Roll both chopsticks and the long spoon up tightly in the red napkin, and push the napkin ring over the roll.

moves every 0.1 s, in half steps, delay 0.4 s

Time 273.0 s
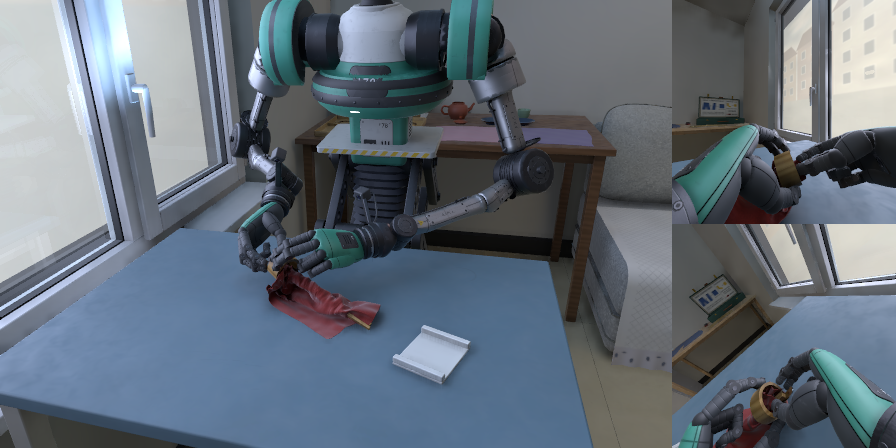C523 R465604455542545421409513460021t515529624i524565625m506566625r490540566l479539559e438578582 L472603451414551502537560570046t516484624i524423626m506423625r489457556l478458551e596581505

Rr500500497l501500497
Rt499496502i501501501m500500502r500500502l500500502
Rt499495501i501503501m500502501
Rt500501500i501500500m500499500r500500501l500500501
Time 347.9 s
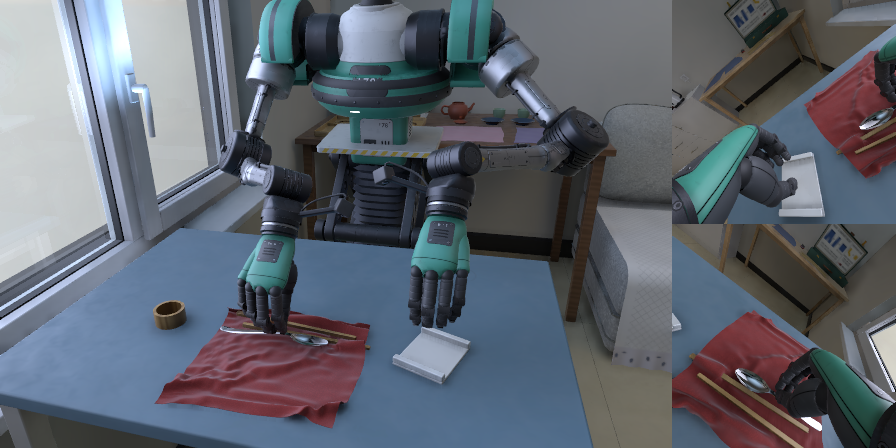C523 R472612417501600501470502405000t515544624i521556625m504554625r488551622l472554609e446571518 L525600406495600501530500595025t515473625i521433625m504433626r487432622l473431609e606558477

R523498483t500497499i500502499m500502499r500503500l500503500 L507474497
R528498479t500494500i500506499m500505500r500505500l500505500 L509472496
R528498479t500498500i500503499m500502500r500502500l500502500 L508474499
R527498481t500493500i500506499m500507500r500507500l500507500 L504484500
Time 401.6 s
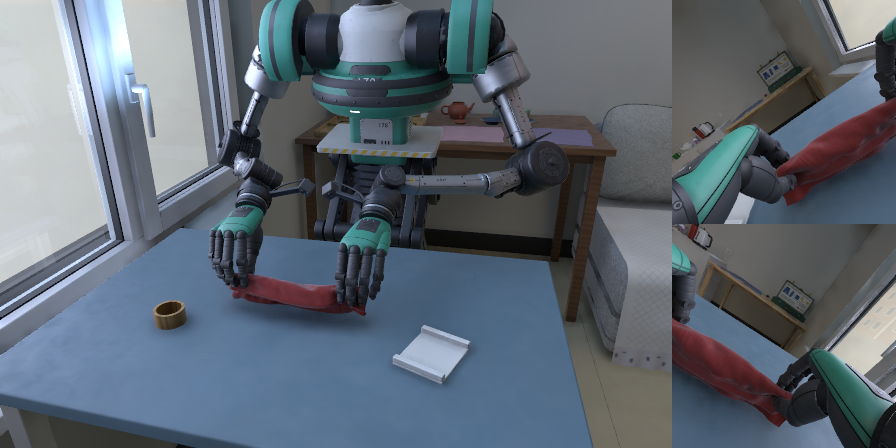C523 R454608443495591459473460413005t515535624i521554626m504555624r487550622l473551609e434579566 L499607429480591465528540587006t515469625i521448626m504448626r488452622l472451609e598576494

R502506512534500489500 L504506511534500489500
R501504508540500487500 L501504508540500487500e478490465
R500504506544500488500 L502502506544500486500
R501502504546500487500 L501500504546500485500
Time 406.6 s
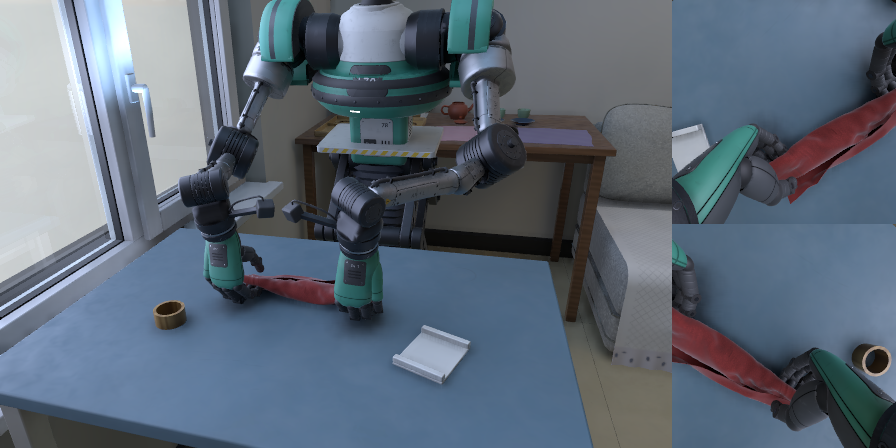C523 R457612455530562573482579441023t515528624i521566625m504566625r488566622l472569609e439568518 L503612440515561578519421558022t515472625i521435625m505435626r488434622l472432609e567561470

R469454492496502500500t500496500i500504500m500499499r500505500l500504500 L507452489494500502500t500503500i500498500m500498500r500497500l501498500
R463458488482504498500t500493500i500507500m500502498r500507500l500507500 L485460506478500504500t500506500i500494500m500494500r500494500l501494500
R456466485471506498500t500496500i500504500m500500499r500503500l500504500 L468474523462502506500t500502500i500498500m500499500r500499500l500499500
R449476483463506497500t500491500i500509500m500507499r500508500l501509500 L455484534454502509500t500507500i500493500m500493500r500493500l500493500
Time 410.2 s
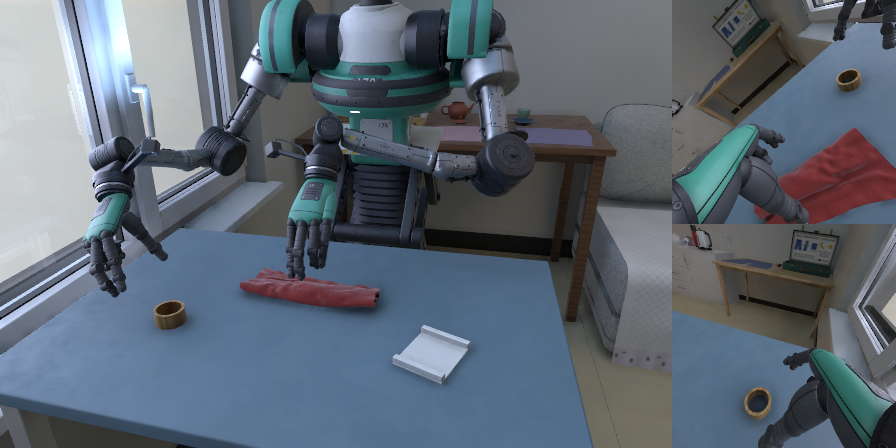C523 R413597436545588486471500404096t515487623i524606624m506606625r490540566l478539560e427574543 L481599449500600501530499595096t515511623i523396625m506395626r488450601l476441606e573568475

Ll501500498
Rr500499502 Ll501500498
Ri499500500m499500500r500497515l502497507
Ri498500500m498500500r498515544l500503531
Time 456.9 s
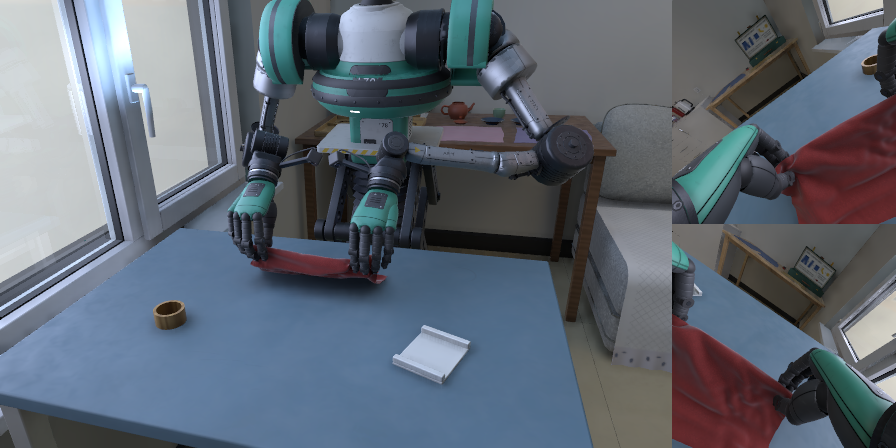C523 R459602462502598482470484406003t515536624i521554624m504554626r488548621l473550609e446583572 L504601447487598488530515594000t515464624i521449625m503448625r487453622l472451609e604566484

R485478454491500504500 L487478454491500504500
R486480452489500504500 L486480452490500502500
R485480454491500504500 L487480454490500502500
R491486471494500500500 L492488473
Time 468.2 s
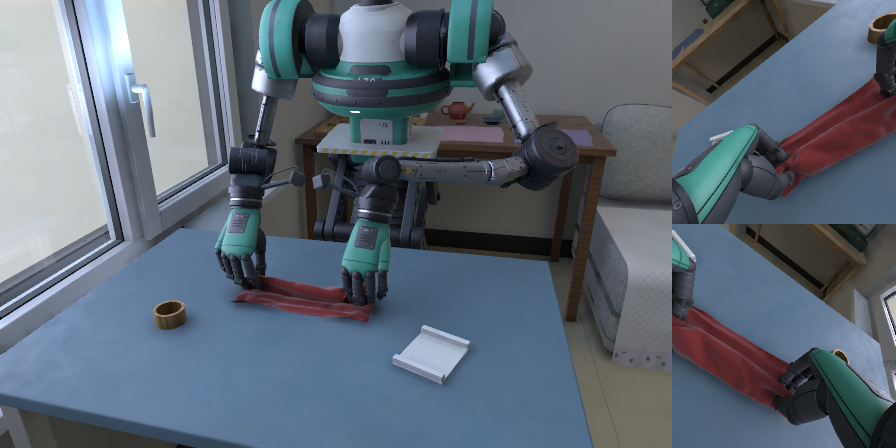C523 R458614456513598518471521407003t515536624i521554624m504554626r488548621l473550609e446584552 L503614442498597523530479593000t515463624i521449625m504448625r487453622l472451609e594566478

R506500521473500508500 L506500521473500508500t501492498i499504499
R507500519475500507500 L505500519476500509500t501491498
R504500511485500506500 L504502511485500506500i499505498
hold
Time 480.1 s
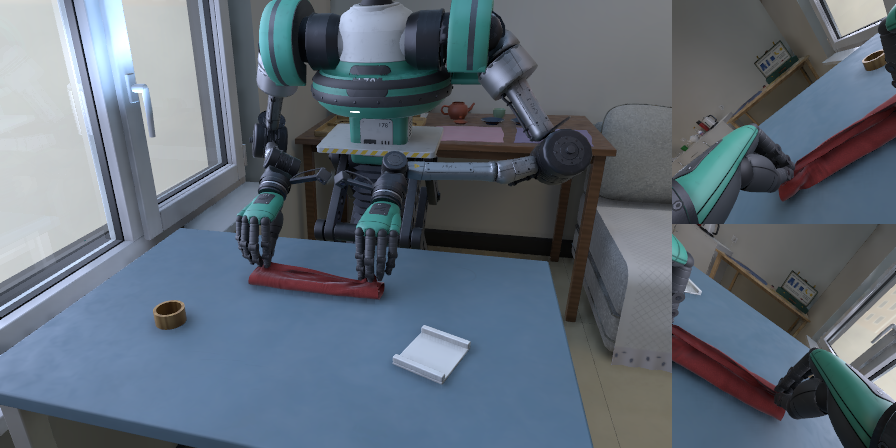C523 R460610468493594467472466410000t514540625i520551626m505550625r487547622l472549610e450579589 L507609452487594469528534590000t515458625i521452625m504451626r487453621l472451609e607569491

hold
L500500500
hold
hold
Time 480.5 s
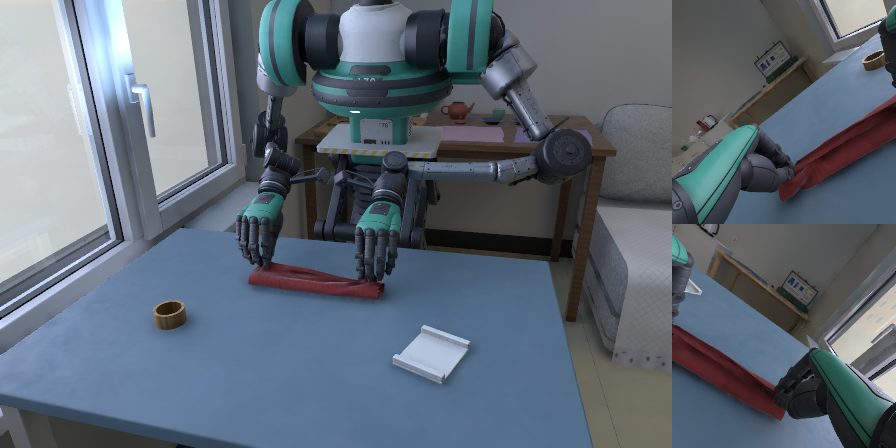C523 R460610468493594467472466410000t514540625i520551626m505550625r487547622l472549610e450579589 L507609452487594469528534590000t515458625i521452625m504451626r487453621l472451609e607569491

hold
hold
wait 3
R504498511504500499500 L504500511506500500500
R507498525509500496500 L507500525512500498500
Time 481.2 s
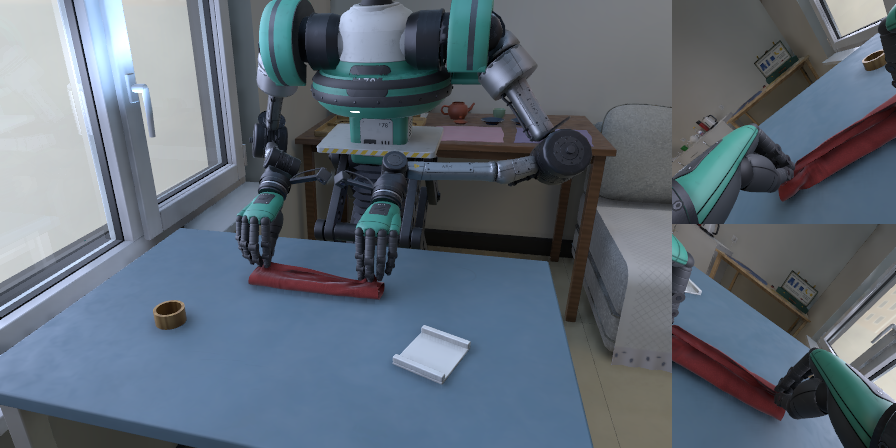C523 R460610468493594467472466410000t514540625i520551626m505550625r487547622l472549610e450579589 L507609452487594469528534590000t515458625i521452625m504451626r487453621l472451609e607569491

R509500531513500495500 L509498531513500495500
R509502529515500494500 L509500529513500495500
R508504527515500494500 L508504527513500495500
R507506525514500497500e490496502 L509508524515500494500
R508508522514500497500 L507508523516500496500
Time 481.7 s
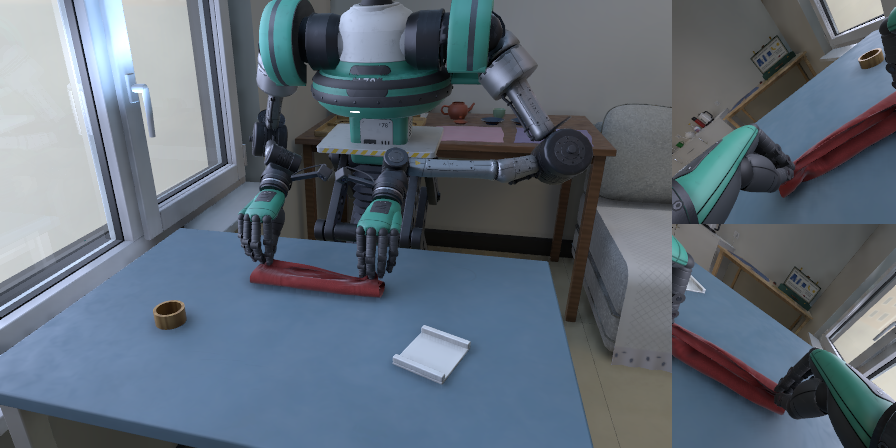C523 R461610472495596472471472408000t514540625i520551626m505550625r487547622l472549610e450578591 L509609457489596475529527592000t515458625i521452625m504451626r487453621l472451609e608569492

R507510519513500495500 L505510519513500495500
R504512516511500496500 L506512515509500496500
R502512512508500499500 L504512511507500497500
R502508506 L502508506
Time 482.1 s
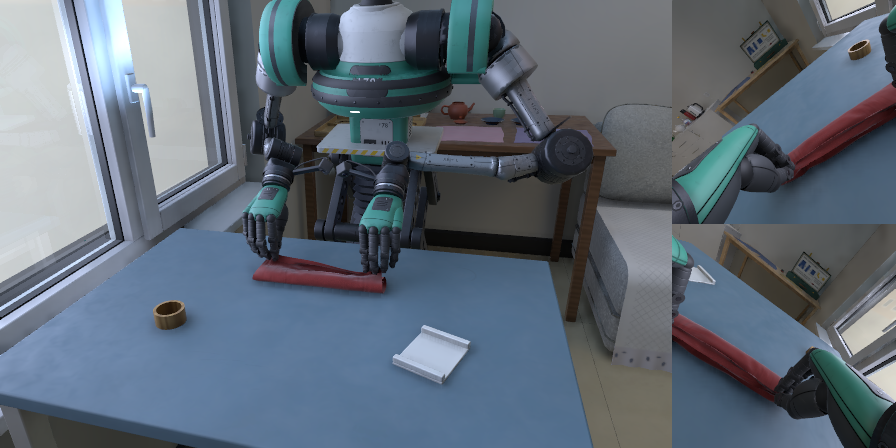C523 R463611478498598483471483406000t514540625i520551626m505550625r487547622l472549610e448578591 L510611463492599486530516594000t515458625i521452625m504451626r487453621l472451609e608569492

R501504502502500499500
hold
hold
Rt503523491i500486494 Li498511495
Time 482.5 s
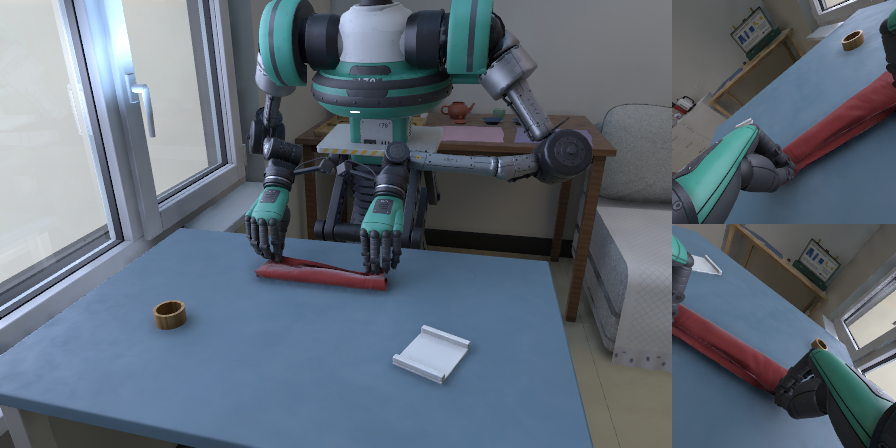C523 R464614481500599489470489405000t514540625i520551626m505550625r487547622l472549610e448578591 L511613465494599491530510595000t515458625i521452625m504451626r487453621l472451609e608570493

Rt503515494i501492497m499500499r500504500l499504500 Lt502485494i499505498m501503498r500496501l499496501
Rt501501498i501503499m499507500r500511501l499510500 Lt501500498i500493501m500493499r500491500l499492501
Rt500491500i500511500m499512501r500515500l499517501 Lt500510500i501489500m500487500r500488500l500488500
Rt500488500i499515500m500512501l500512500 Lt500513500i500486500m500487499r501491500l500486500
Rt501488501i500512500r500507499l501506499 L501500502i500491500m500491500r500491500l501491499
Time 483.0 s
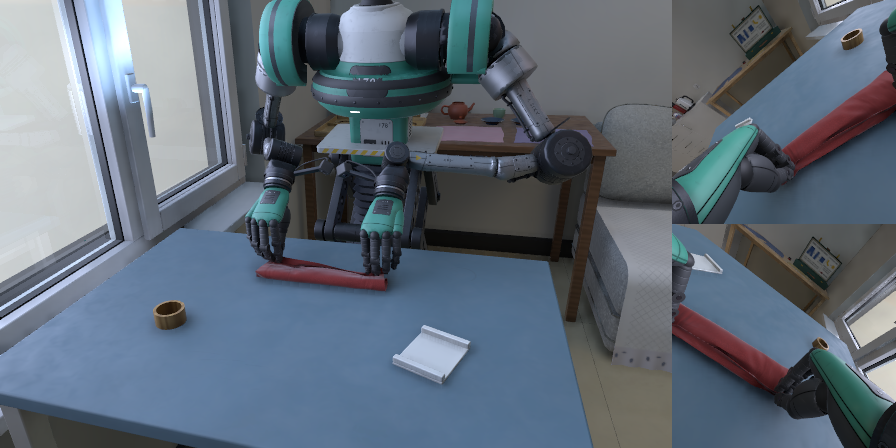C523 R464614481500599489470490405000t514540625i520551626m505550625r487547622l472549610e448578591 L511613465494599491530510595000t515458625i520451625m504451626r487453621l472451609e608570493

Rt500495500i500504500m500503500r500503500l501502499 Li500496500l501495500
Rt500499500 Lt500501500m500499500r500496500
R500498500t500501500i500498500m500499500 L500498500e502494493
R501492502 L501492502
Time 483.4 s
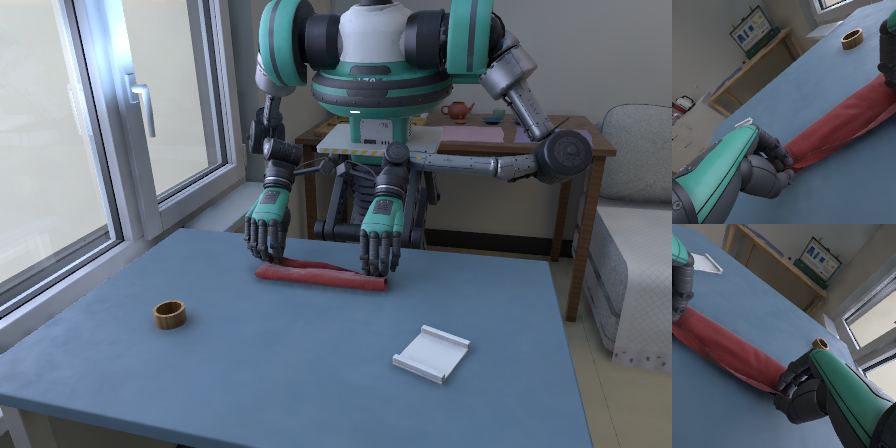C523 R464614481500599489470489405015t515533624i521562626m504562625r487562622l472564610e448578591 L511613465494599491530510595013t515467624i521439626m504438625r488441621l472437610e608570493

R502486506t500499500i500501500m500501500r500502500l500502500 L501486504t500501500i500498500m500499500r500498500l500498500
R500480504504500499500 L503482503504500500500
R496476501509500496500t500497500i500503500m500503500r500503500l500503500 L504478499508500499500t500503500i500497500m500498500r500497500l500497500
R490472495516500492500t500494500i500506500m500506500r500506500l500506500 L505472492516500498500t500506500i500494500m500494500r500495500l500494500
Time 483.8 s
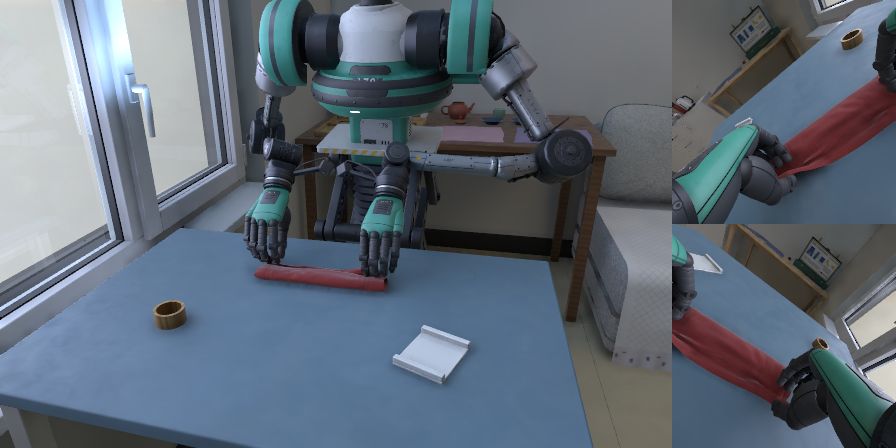C523 R464614481500599489470489405019t515530624i521564625m504563625r487563622l472565609e448577591 L511613466494599491530510595018t515470624i521437626m504436625r488436621l473434610e608569492

R486466490524500489500t500497500i500502500m500503500r500502500l500503500 L508466486526500495500t500503500i500498500m500497500r500498500l500498500
R484464491527500488500t500493500i500506500m500507500r500507500l500507500 L507462485530500495500t500507500i500494500m500493500r500494500l500494500
R486466492527500488500t500493500i500507500m500507500r500507500l500507500 L505464485526500496500t500507500i500493500m500493500r500493500l500493500
R492478495516500492500 L505478490516500498500
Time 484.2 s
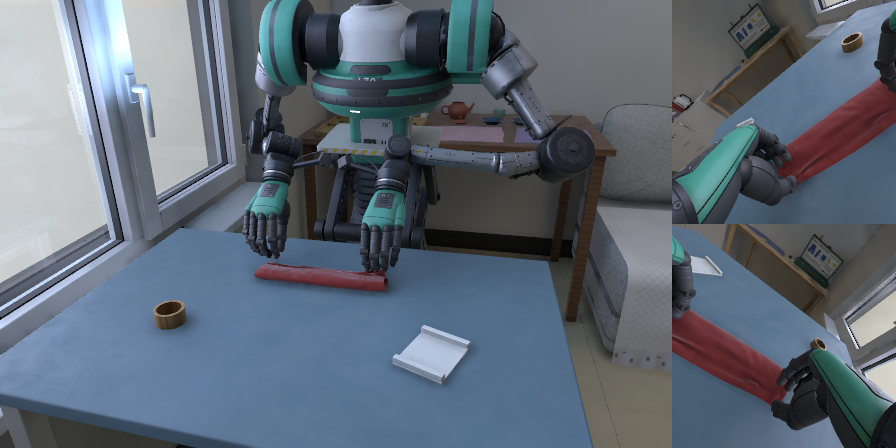C523 R464609482502600494470495405022t515528624i521565625m504565625r487566622l472568609e447579588 L512609466494600496530506595021t515471624i521435626m504435625r488434621l473432610e609568491

R497492499506500498500 Lt500504500
Ri500501500 L500498500
hold
L500498500
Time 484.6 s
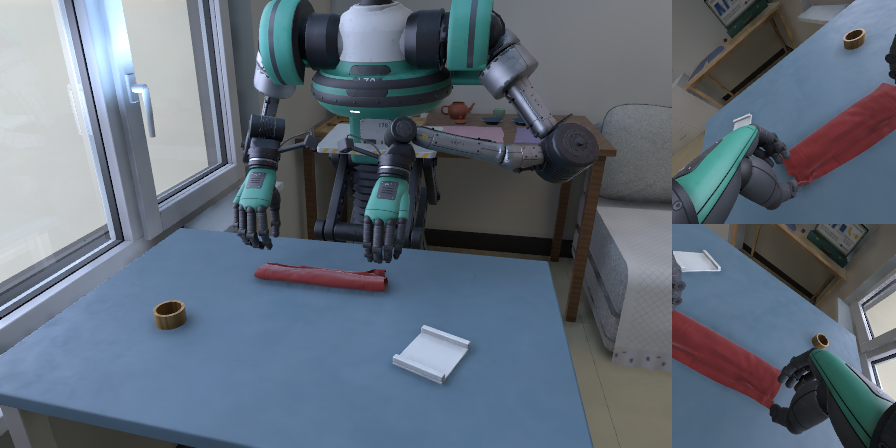C523 R461602480511599512470515406038t515521624i521573626m504573625r487574622l472576609e446583574 L514601463497599515530487594037t515479624i521427626m504427625r488427621l473424610e607565486

hold
B496500500
B484500500
B468500500
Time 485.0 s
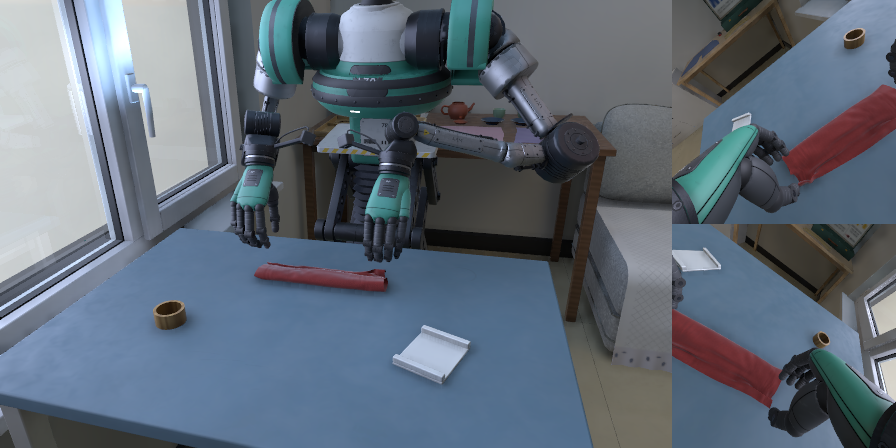C523 R461602481511598513470516406042t515518624i521575626m504575625r487576622l472578609e446583574 L514601463497599516530485594041t515481624i521425626m504425625r488425621l473422610e607565486

B455500500
B450500500
R502496506 B454500500
B464500500
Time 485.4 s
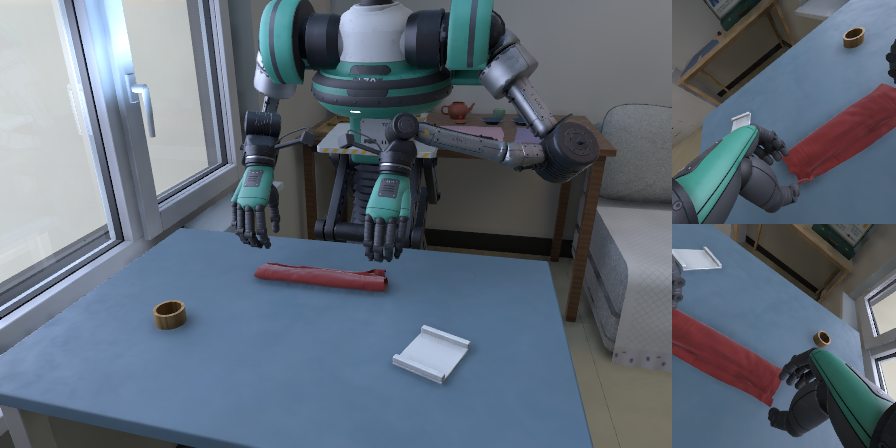C523 R462603483512598514470517406042t515518624i521575626m504575625r487576622l472578609e448583581 L515602466498599517530485594041t515481624i521425626m504425625r488424621l473422610e609565493

B480500500
hold
hold
hold
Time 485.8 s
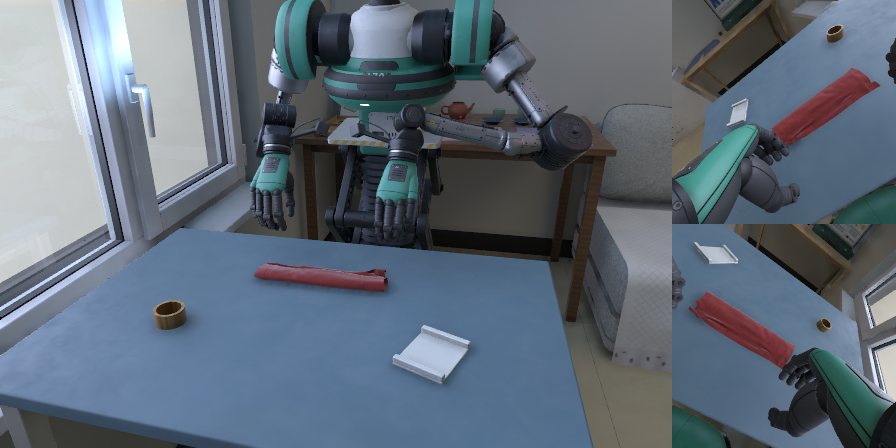C523 R469601505511599512470515406042t515518624i521575626m504575625r487576622l472578609e454583599 L522600488497599515530486594041t515481624i521425626m504425625r488424621l473422610e615565511

hold
hold
hold
hold
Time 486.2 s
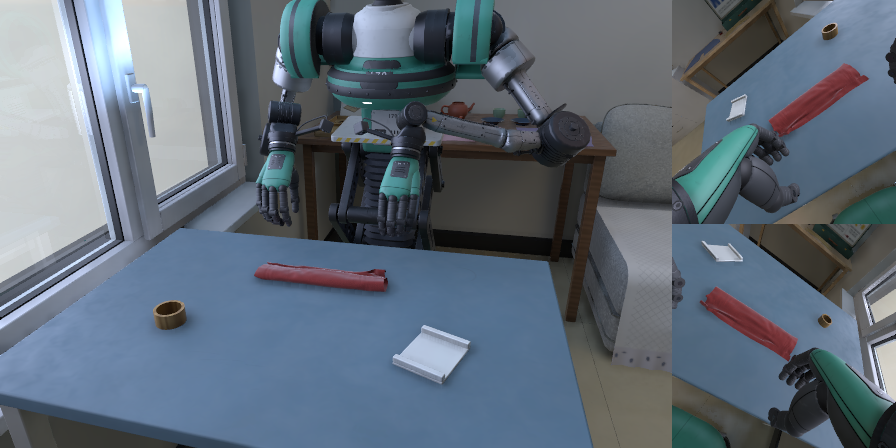C523 R469602506511598513470516406042t515518624i521575626m504575625r487576622l472578609e454583600 L522601489497599516530485594041t515481624i521425626m504425625r488424621l473422610e615565512

hold
hold
hold
R470490471 L473496485496500500500t500504500i500496500m500496500r500496500l500496500
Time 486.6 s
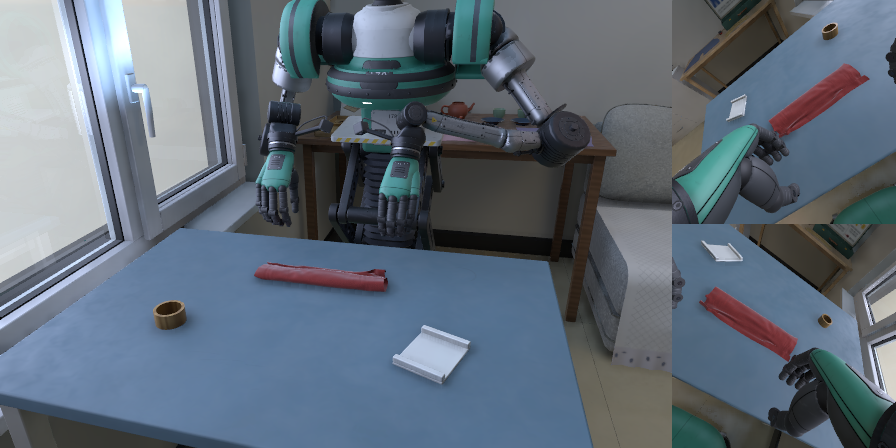C523 R469602507511599513470516406042t515518624i521575626m504575625r487576622l472578609e454583601 L522601490497599516530486594041t515481624i521425626m504425625r488424621l473422610e615565513

R439482440 L445494467493500498500t500503500i500498500m500498500r500497500l500498500
R426478423 L433494459493500498500t500508500i500493500m500493500r500492500l500494500
R425480426 L433494459493500498500t500502500i500498500m500498500r500498500l500498500
R428478427 L437492462491500499500t500506500i500493500m500494500r500494500l500493500
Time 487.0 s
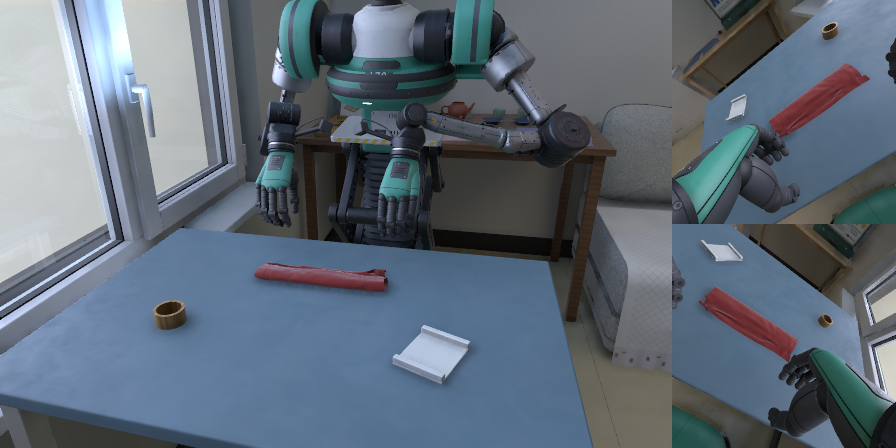C523 R469602506511598513470516406042t515518624i521575626m504575625r487576622l472578609e453583598 L522601489497599516530486594042t515481624i521425626m504425625r488424621l473422610e613566512

R428478429t500499500i500501500m500501500r500501500l500501500 L437490464489500500500t500502500i500498500m500498500r500499500l500498499
R429482426497500499500 L437492462491500499500t500507500i500493500m500493500r500493500l500494499
R433488423495502498500t500497500i500503500m500502500r500502500l500502500 L436492460491500499500t500502500i500499500m500498500r500498500l500499499
R434494420489502489500t500495500i500505500m500505500r500505500l500505500 L434492461491500499500t500507500i500494500m500494500r500493500l500495499e437486479
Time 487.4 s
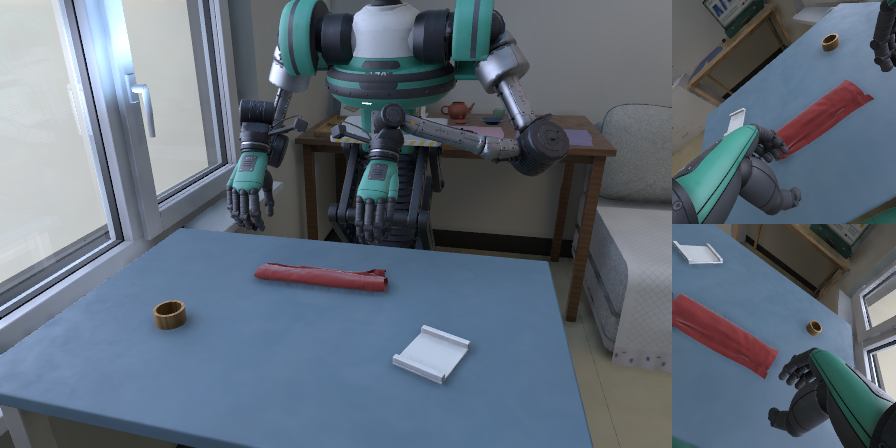C523 R453597490512598514470517406042t515518624i521575626m504575625r487576622l472578609e447582581 L507600480499599510530490595053t515487624i521419626m504419625r488418621l472417610e597569506

R436500420483502483500t500498500i500502500m500502500r500502500l500502500 L440492465491500499500t500510500i500490500m500490500r500490500l500492497
R437504419481502479500t500493500i500506500m500507500r500507500l501506500 L464494477
R439508418481504479500t500498500i500502500m500502500r500502500l501502500
R440508416480504480500t500493500i500507500m500507500r500507500l500507500
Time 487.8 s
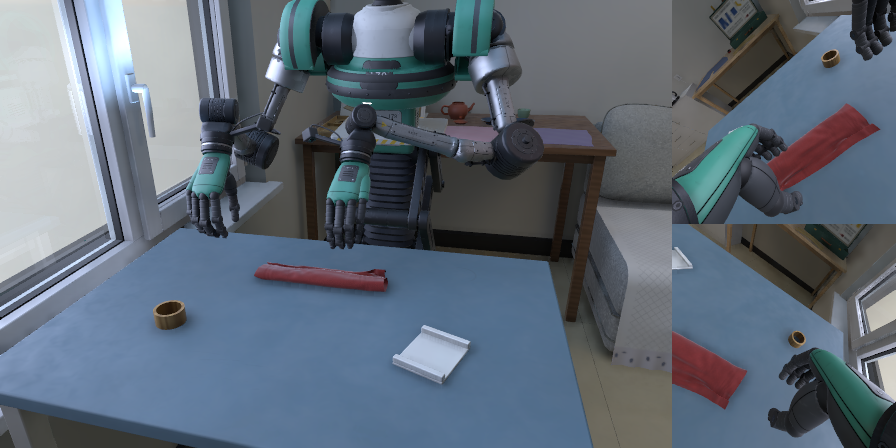C523 R438594474514598512470516406045t515517624i521577626m504577625r487577622l472579609e443577566 L494598472500600504530496595063t515492624i521414626m504414625r487414622l472412609e583567502

R442510415480504480500t501498500i500502500m500501500r500501500l500501500
R441510417481504479500t501493500i500507500m500506500r500506500l500505499
R443512423482504481500t500490500i500510500m500510500r500510500l500508497
R462508450487502488500t500489500i500511500m500511500r500511500
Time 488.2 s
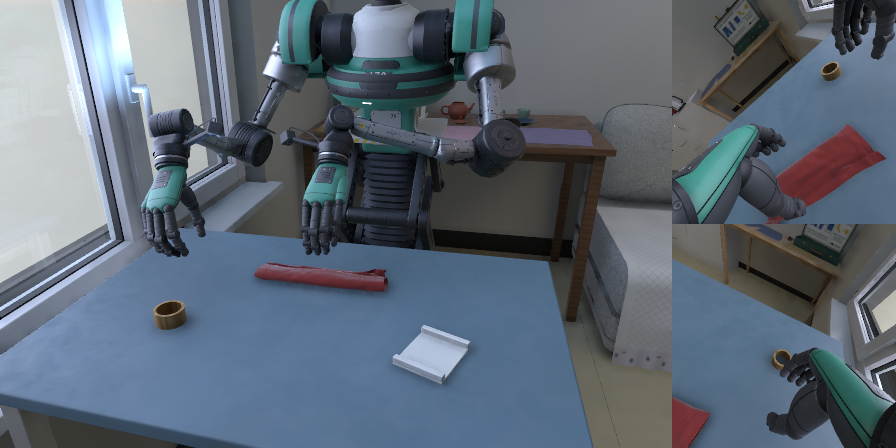C523 R425595455530595499471509405056t514512624i521582626m504582625r487583622l473585609e441570554 L487597468501600501530499595082t514501624i521404626m504404625r487404622l472404606e578566501

R487504482
hold
hold
hold
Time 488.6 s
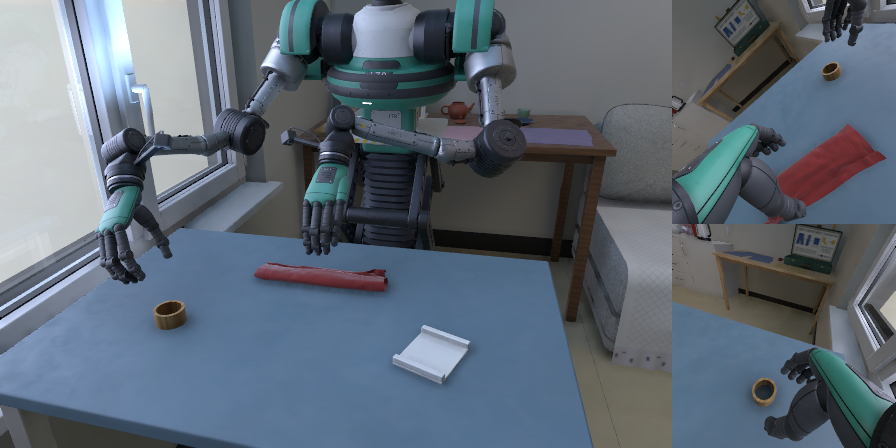C523 R414597438545589487471501404073t515503624i521592626m504591626r487592622l473591608e439558540 L487597468500600501530499595083t514502624i521404626m504404625r487404622l472403606e578566501

hold
hold
Rt500498500i500502500m501501500r501496500 L500500500
Rt500495500i501506500m501505500r501475495l502486504
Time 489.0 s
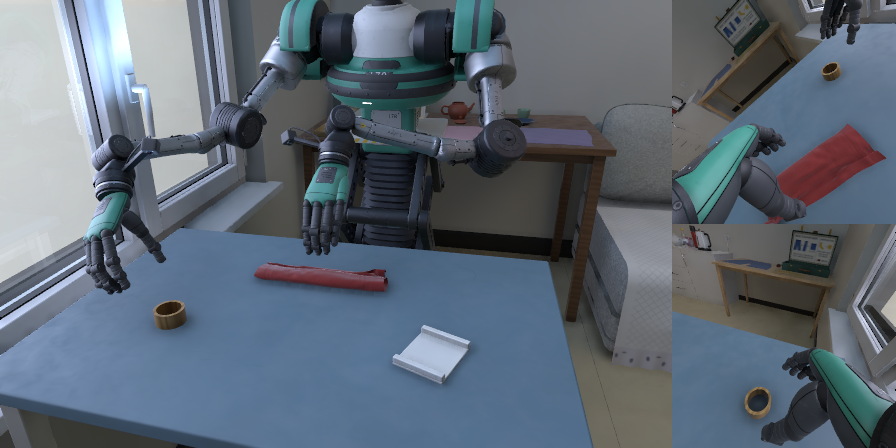C523 R413597437545588486470500404083t515498624i521596626m504596625r487596622l472596606e439558540 L487597468500600501530499595083t514502624i521404626m504404625r487404622l472403606e578566501

Rt500492499i502508499m502508500r502451476l505457497
Rt500492499i502507499m502509500r502450452l507443473
Rr500471453l505459454
Rr500491472l502485457
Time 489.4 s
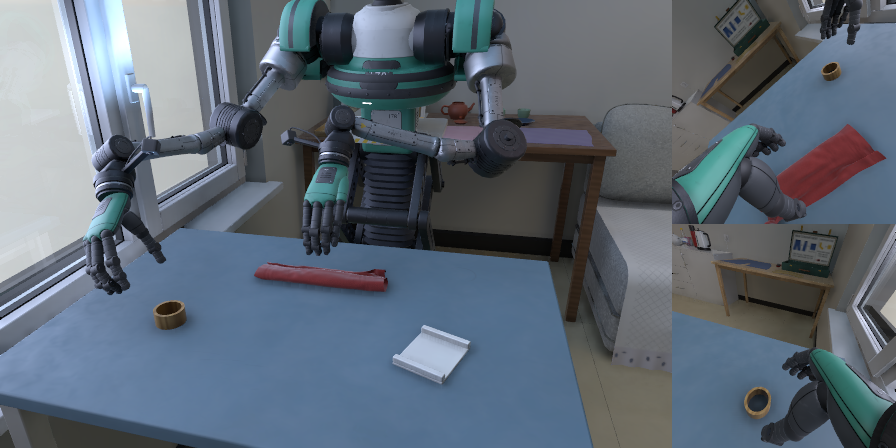C523 R413597437545588486470500405085t515496624i521597626m504596625r487594622l472596607e439558540 L487597468500600501530499595083t514502624i521404626m504404625r487404622l472403606e578566501

Rl500501479
Rr501500498l500501492
Rr501500498l500500498
Rr501500498
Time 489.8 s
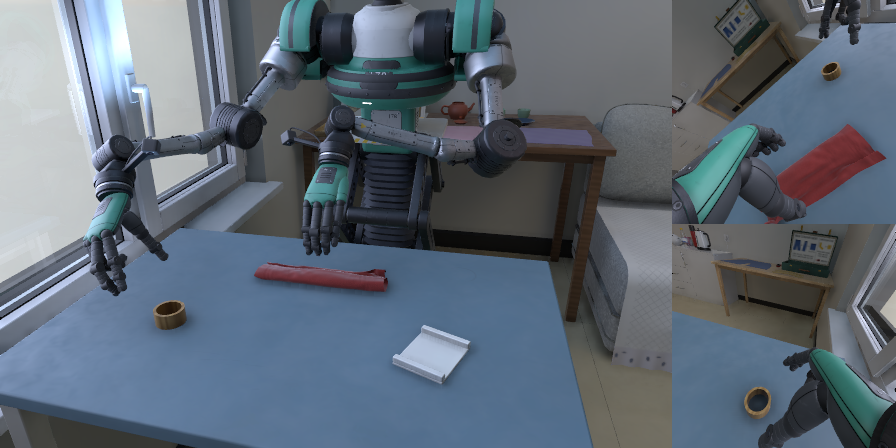C523 R413597437545588486470500405096t515488623i523605624m506606626r489540574l479537574e439558540 L487597468500600501530499595083t514502624i521404626m504404625r487404622l472403606e578566501

Rr500500498l500500499
Rr500500497
Ll501501501
Lt501501500i500499500
Lt501504500i501496500m501497500r500514499l501505502
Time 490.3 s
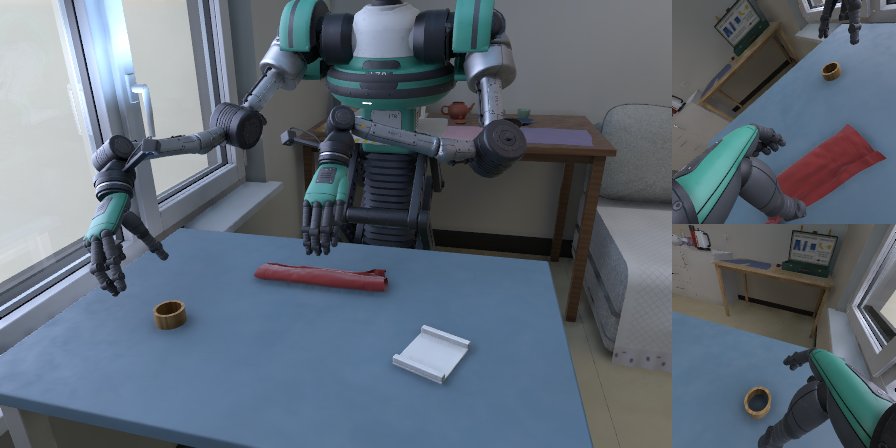C523 R413597437545588486470500405096t515488623i523606624m506606626r490540567l478539560e439558540 L487597468500600501530499595083t514502624i521404626m504404625r487404622l472403606e578566501

Lt500507499i502492499m502494500r501539487l502527503
Lt500508499i502492499m502491500r502552463l506552486
Lt500507499i502494499m502492500r502541449l506551462
Lr502519462l503529455
Lr501504483
Ll500499486
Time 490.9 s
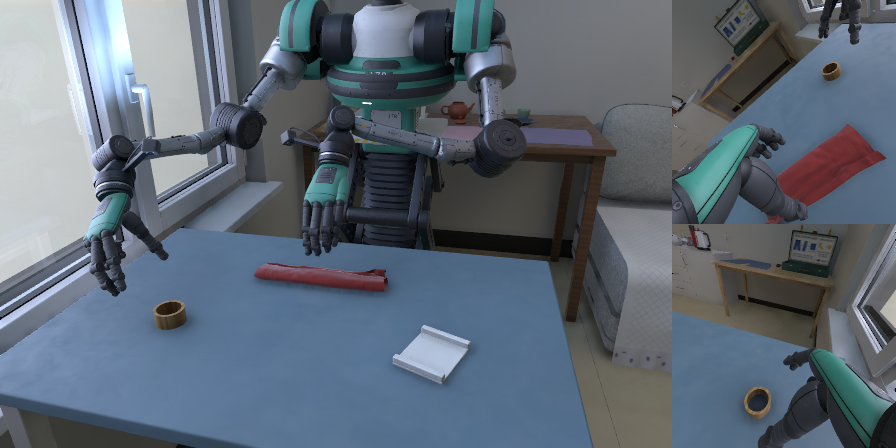C523 R413597437545588486470500405096t515488623i523606624m506606626r490540566l478539560e439558540 L487597468500600501530499595093t515507624i523398625m505400625r488431616l474421610e578566501

Lr500499495l501499493
hold
hold
hold
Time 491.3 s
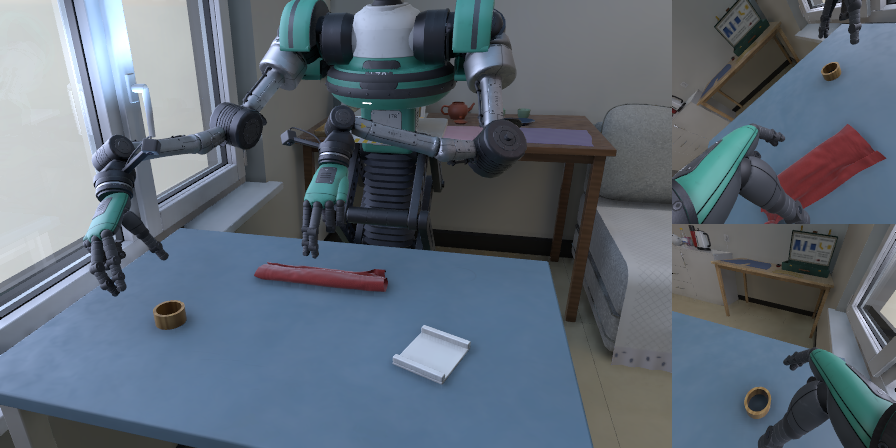C523 R413597437545588486470500405096t515488623i523606624m506606626r490540566l478539560e439558540 L487597468500600501530499595096t515512623i524395625m506394625r490461571l478461565e578566501

hold
hold
hold
hold
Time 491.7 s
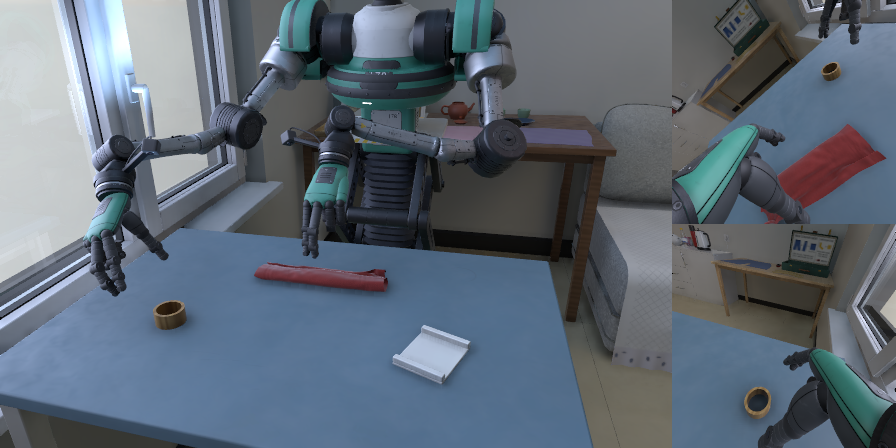C523 R413597437545588486470500405096t515488623i523606624m506606626r490540566l478539560e439558540 L487597468500600501530499595096t515513623i524395625m506394625r490460566l479461559e578566501

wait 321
Rt500503501i500497501m500497500 L498500501t500499500i500501500m500501500
R504506499 L488504502t500498501
R508512499t500506501i500495501m500498500 L478508504t500492502i500504501m500504500r500500498l500500499
R510516498t500504501i500498501 L474512504t500496501m500505500r500500499l500500501
R510516498t500508502i500496501m500498500r500500499l501500499 L474512504498498501500t500495501i500497499m500501500l500500501
R512518498t500503500i500498500r500501500l501500500 L474510504t500490502i500499500m500504501r500500499l500500499
R512518498t500504500i500496500m500496500r500501500 L475510503t500495500i500497498m500505500r500500501l500501500
R512518498i501497499m500496500r500500501 L474510504i500504499m500505500l501500500
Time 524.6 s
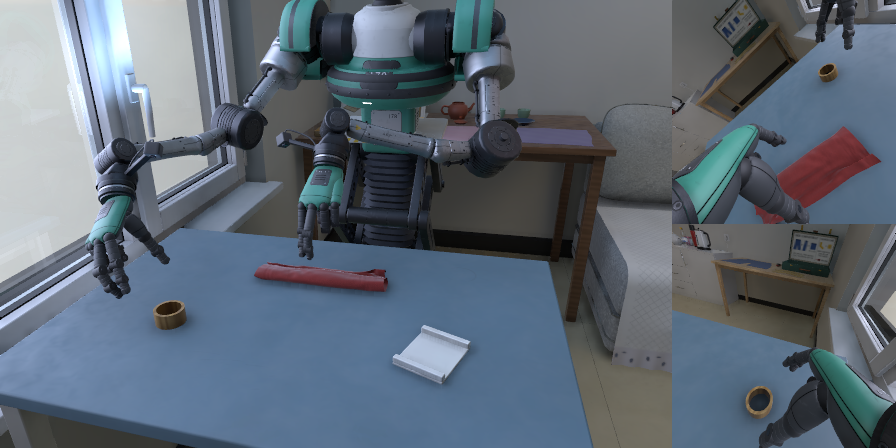C523 R415599436545588486470500405094t515493624i523601625m506603626r490540566l478539560e439559540 L483599468501600501530499595092t515507624i523403627m506397625r490460565l479461559e575566501

R512520498t500503500i501497500m500495500 L474512504500498500500t500500499i500505499m500506500l500500501
R511522496t500503500i500496500m500495500 L474512505t500498499m500505500
R513522495i500497500m500495500r500500499 L474510505t500496500i500506499m500505500
R515524494i500499500m500499500 L475510503t500496500i500502499m500505500
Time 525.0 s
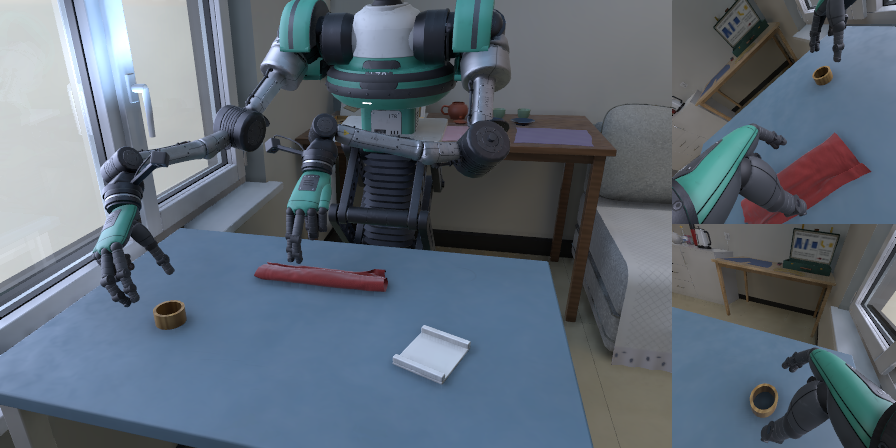C523 R417603436545588486470500404085t515498625i523597626m506600625r490541566l479539560e441560540 L477602469500600500529500596083t515501625i523403627m506402625r490460566l479461559e569567503

R518528496t500509501i500496501m500496500r500500498l500500498 L477512502t500495500i500503500m500505500
R518532496t500501500i500499500m500499500r499500500l500500499 L480516503i500503500m500505500
R516530496t500508500i500496500m500495500r500500498l500500499 L486520503500498500500t500496500i500505500m500505500
R509518496t500496499i500502499m501500500r500500501l500500501 L490526502t500496500m500504500
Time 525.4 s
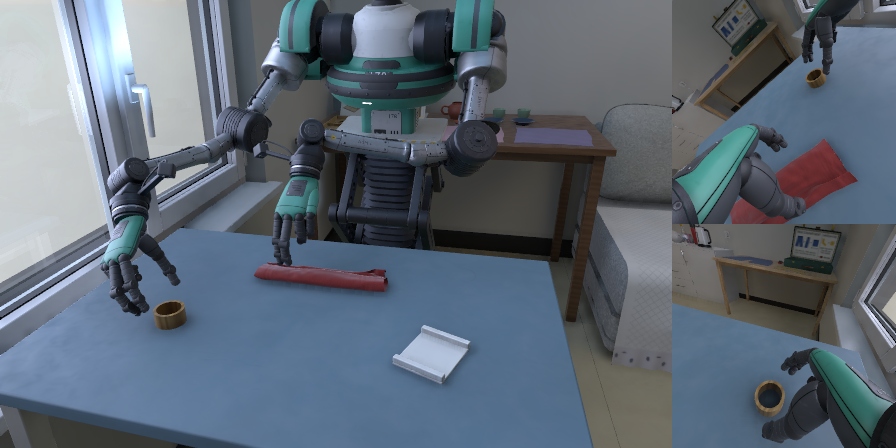C523 R420609435545588486470500405078t515501625i524593626m506594625r490540566l479539560e443560539 L472604470500600500528499596073t515498624i523411626m506408625r490460566l478461560e564566504

R504506499i500502500m500501500 L496530500t500494500i500501500r500500499l501500499e499502503
Ri500502500m500502500 L500532500t500487499i500504500m500506499r500500497l501500497e503502501
L500528500t500498500i500501500m500501500r499500500l501500500
L501518502t500502500r500500501l500500501
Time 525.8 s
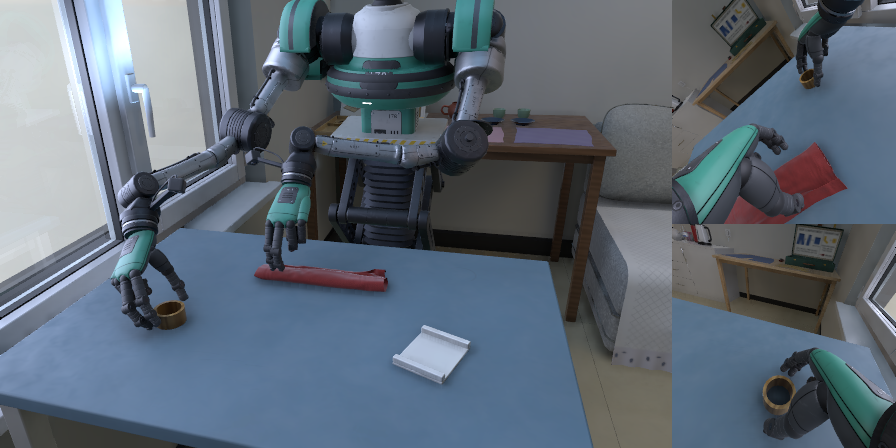C523 R423615434545588486470500404069t515507625i524590626m506591625r490540565l479539559e444561538 L468609470501600501527499596063t515493624i523415625m506414625r490460566l478461560e560567506

Rt500499500 L501506502
hold
hold
hold
